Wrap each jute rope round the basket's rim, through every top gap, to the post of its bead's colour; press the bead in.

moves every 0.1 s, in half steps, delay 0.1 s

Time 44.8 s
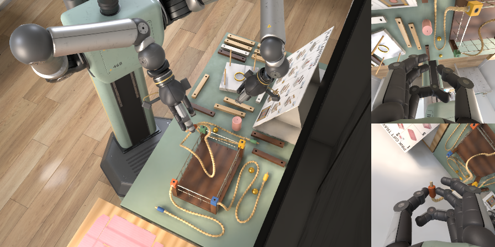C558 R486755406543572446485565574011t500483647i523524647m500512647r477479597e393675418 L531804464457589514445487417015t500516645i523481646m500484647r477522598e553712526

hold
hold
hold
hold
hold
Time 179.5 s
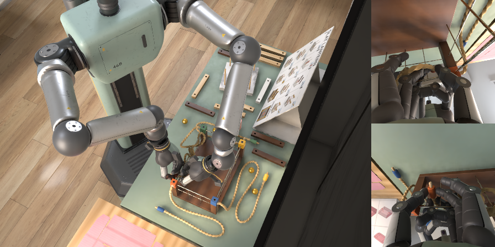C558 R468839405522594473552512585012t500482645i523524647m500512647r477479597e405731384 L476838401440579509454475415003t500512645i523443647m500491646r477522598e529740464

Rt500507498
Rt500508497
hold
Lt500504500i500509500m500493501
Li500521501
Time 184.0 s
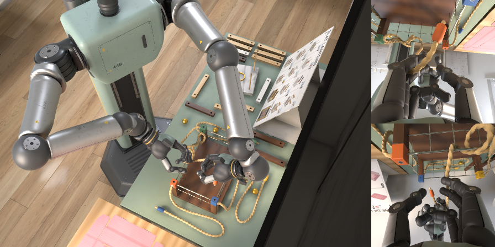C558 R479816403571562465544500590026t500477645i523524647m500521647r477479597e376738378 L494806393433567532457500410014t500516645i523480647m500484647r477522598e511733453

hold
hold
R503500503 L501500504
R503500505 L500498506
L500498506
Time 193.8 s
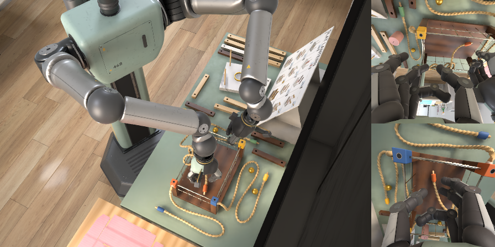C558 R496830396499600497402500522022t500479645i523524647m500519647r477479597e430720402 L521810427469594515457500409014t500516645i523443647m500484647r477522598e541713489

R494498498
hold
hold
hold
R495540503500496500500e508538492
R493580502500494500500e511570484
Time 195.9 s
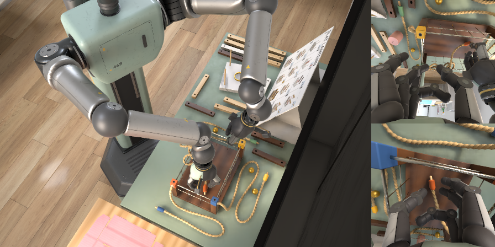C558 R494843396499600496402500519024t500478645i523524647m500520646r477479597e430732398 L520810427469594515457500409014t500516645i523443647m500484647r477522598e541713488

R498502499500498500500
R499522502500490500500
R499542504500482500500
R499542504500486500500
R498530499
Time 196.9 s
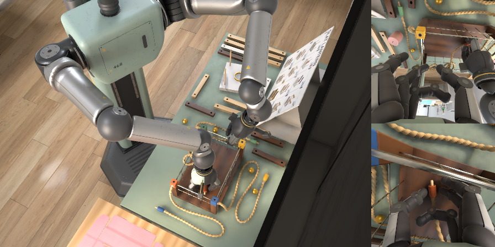C558 R495853396500600497400500509024t500479645i523524647m500520646r477479597e432738399 L520810426469594515458500409014t500516645i523443647m500484647r477522598e541713488

hold
Rt500505500m500494500
hold
Rm500493500
Rm500493499
Rm500492499
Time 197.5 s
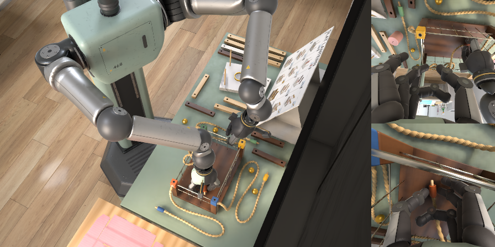C558 R495853396500600497400500509015t500483645i523524647m500515647r477479597e432738399 L520810426469594515457500409014t500516645i523443647m500484647r477522598e541713488

Rt500502499m500491498
Rt500504498
Rt500505498
Rt500507497
Rt500509496
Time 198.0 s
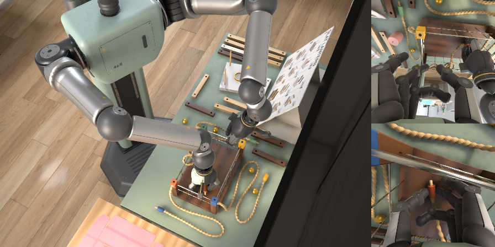C558 R495853396500600497400500509012t500482645i523524647m500511647r477479597e432738399 L520810426469594515457500409014t500516645i523443647m500484647r477522598e541713488

Rt500510496
hold
hold
R498490501
R498480501
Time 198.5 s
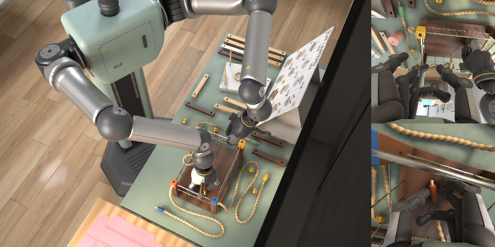C558 R495853396500600497400500509011t500485644i523524647m500514648r477479597e432738399 L520810426469594515457500409014t500516645i523443647m500484647r477522598e541713488

R498460501
R497438503
R497444503
R498474501
hold
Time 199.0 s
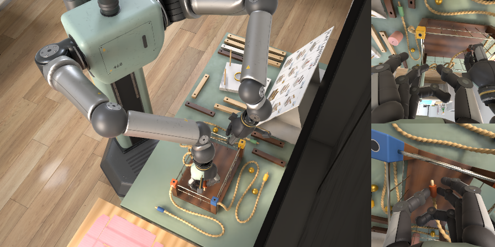C558 R495842397500600496400500509011t500485644i523524647m500514648r477479597e430731398 L520810426469594515457500409014t500516645i523443647m500484647r477522598e541713488

hold
R498492501
R497458503
R493422502498502501500
R479404492487508503500
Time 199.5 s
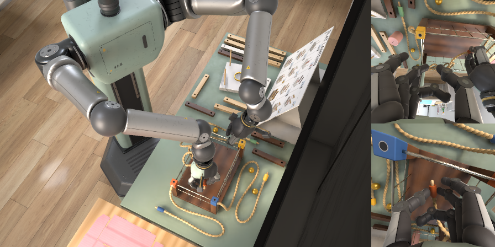C558 R495838397500600497400500509011t500485644i523524647m500514648r477479597e429729398 L521810426469594515457500409014t500516645i523443647m500484647r477522598e541713488

R468402481479512502500
R465416468476508504500
R469434460476504504500
R472446459478502504500
R472448459478500504500
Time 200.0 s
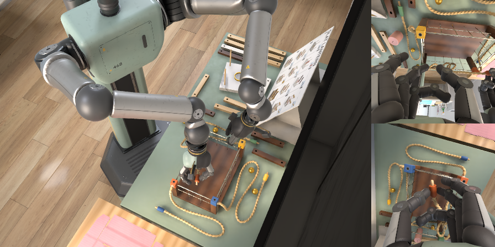C558 R488815390497598479401500516011t500486644i523524647m500514648r477479597e423712401 L520810426469594515457500409014t500516645i523443647m500484647r477522598e541713488

R472446459478500504500
R471446461479500502500
R470444459479500502500
R472446459478500504500
R472446459478500504500 L498498501
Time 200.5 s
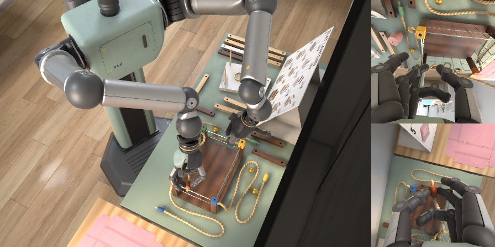C558 R481799377494591458401500516011t500486644i523524647m500514648r477479597e418701405 L520810426469594515457500409014t500516645i523443647m500484647r477522598e541713488

R473450463481500503500e494464523
R482468476487500503500e500472521
hold
hold
hold
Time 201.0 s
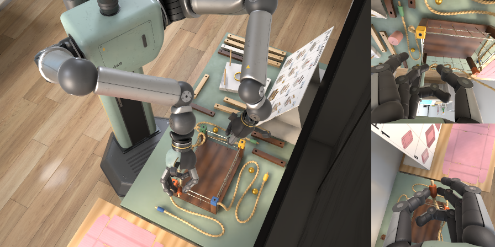C558 R476791370492585448401500515011t500486644i523524647m500514648r477479597e417695408 L520810427469594515457500409014t500516645i523443647m500484647r477522598e541713488

hold
hold
R497498503
R497498503
hold
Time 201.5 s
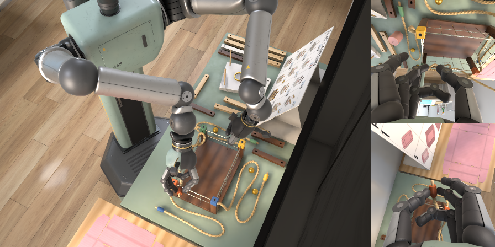C558 R476791370491585448401499515011t500486644i523524647m500514648r477479597e417695408 L520810426469594515457500409014t500516645i523443647m500484647r477522598e541713488

hold
R498492493
R497486487
R496482484
R494482484
R496484484
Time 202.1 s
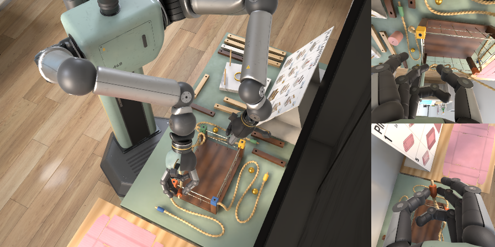C558 R476788367491585448401499515011t500486644i523524647m500514648r477479597e416694408 L520810426469594515457500409014t500516645i523443647m500484647r477522598e541713488

R496484484
R496490491
hold
R498498501
hold
R503500505503506497500 L496496499
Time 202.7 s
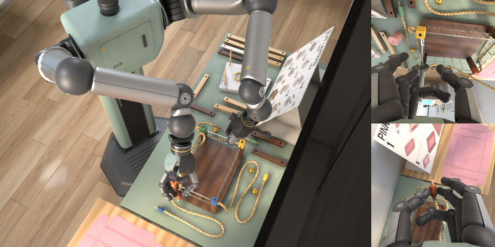C558 R476786365491585448401499515011t500486644i523524647m500514648r477479597e415694408 L520810426469594515457500409014t500516645i523443647m500484647r477522598e541713488

R524512517516534486500 L487490488499504502500
R545524531532564476500e553542504 L477484477501506502500
R556532538538578473500e557552505 L475482470503506503500
R558532539541580472500e546554498 L473480470503506505500
R555532540541580470500e529554485 L473478472501506504500
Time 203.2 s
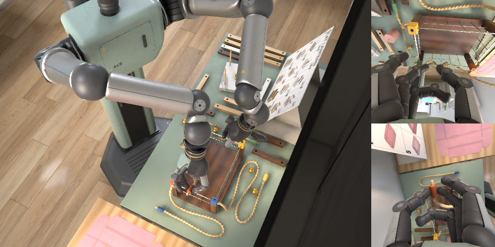C558 R487792372488596474420506560011t500486644i523524647m500514648r477479597e423701408 L516806421467593517454500411014t500516645i523443647m500484647r477522598e537712483

R547530542538576469500 L471480476501506502500
R511532542526568468500 L475482477501506502500
R475530539509558467500 L479484480501506502500
R460528541502556463500 L478484482501504502500
R453530549501562459500 L477482479501504502500
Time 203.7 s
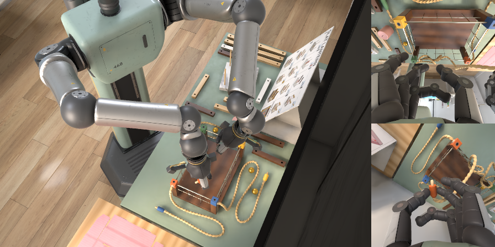C558 R492801383510599498474504596011t500486644i523524647m500514648r477479597e415712395 L511802414466592520449500414014t500516645i523443647m500484647r477522598e530710475

R451536557502570455500 L477482477501506502500
R450540561501574452500 L476482475503506505500
R447542564501576452500 L476482475503506505500
R464526546503552466500 L484488483
R488508522
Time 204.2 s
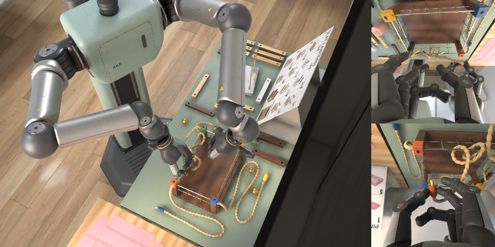C558 R479811397543588480539502592011t500486644i523524647m500514648r477479597e386726380 L504797407464590524445500417014t500516645i523443647m500484647r477522598e520709467

R500500506501504498500
hold
hold
hold
hold
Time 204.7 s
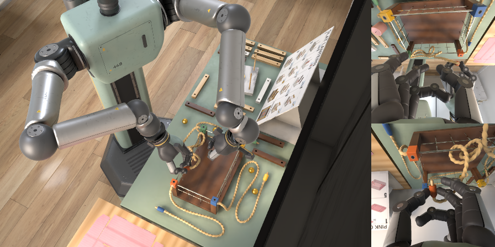C558 R479811398545587479543500590011t500486644i523524647m500514648r477479597e385728380 L504797407464590524445500417014t500516645i523443647m500484647r477522598e519709466

L499498504
R499498502 L500498506
hold
hold
hold
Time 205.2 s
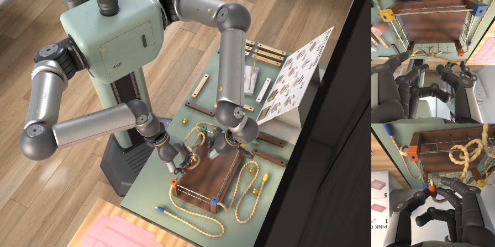C558 R479811398545587479543500590011t500486644i523524647m500514648r477479597e385728380 L504797408464590524445500417014t500516645i523443647m500484647r477522598e519709467

R501502502501480511500
R503504503502456521500
R503504503504446524500
R503504505504446524500e523488506
R505506505503446526500
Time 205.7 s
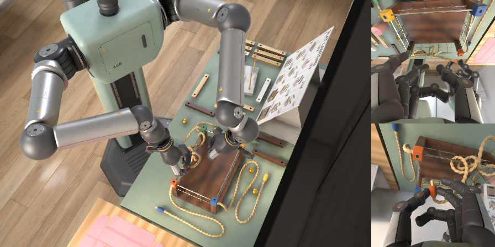C558 R479812399537593493513502599011t500486644i523524647m500514648r477479597e385727380 L504797407464590524445500417014t500516645i523443647m500484647r477522598e519709467

R505504505502450523500
R503502505502470515500
hold
R498500501500498500500
hold
